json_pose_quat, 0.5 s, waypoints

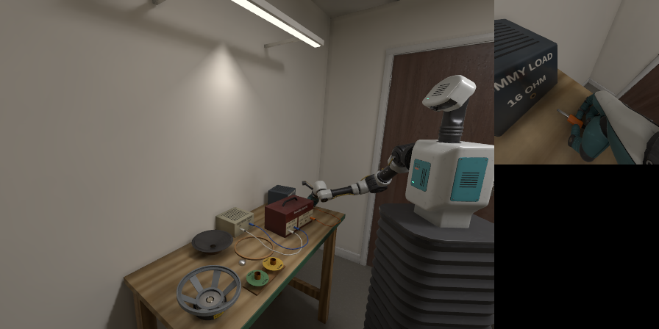R 349 -637 9, 41 1 -91, -30 -94 -14, 3, tips 18 34 106, 18 58 108, 7 45 62, -10 43 56, -22 42 51. Base. Camera 681 849 646, 5 -98 -22, -100 -5 0
{"arm": {"position": [0.349, -0.637, 0.009], "rotation": [0.038, -0.964, 0.164, -0.205], "gripper": 0.003, "thumb": [0.018, 0.034, 0.106], "index": [0.018, 0.058, 0.108], "middle": [0.007, 0.045, 0.062], "ring": [-0.010, 0.043, 0.056], "little": [-0.022, 0.042, 0.051]}, "base": [0.000, 0.000, 0.000]}

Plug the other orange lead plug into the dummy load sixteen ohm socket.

{"arm": {"position": [0.362, -0.635, 0.029], "rotation": [0.121, -0.932, 0.257, -0.225], "gripper": 0.000, "thumb": [0.018, 0.037, 0.104], "index": [0.019, 0.052, 0.105], "middle": [0.007, 0.044, 0.063], "ring": [-0.010, 0.043, 0.055], "little": [-0.022, 0.042, 0.050]}}
